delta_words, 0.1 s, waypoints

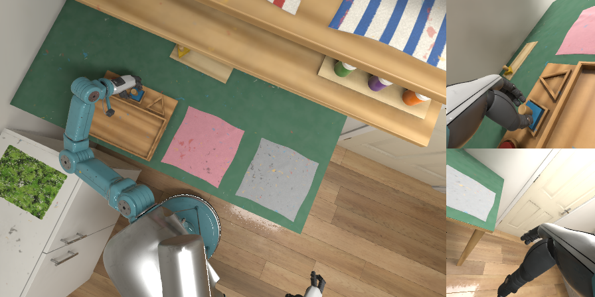R 271 936 -369, 0 100 0, 80 0 60, 96, tips 15 -12 123, 21 106 124, 4 106 125. L -354 1016 339, 0 100 -1, -71 -1 -70, 31, tips 15 -24 125, 21 -69 125, 4 -71 125. Base. Camera 1932, 0 99 11, 100 0 0

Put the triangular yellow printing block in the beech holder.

R right 0 L right 7 up 26 away 8 open 17t500508500i500491500m500492500 B500500500
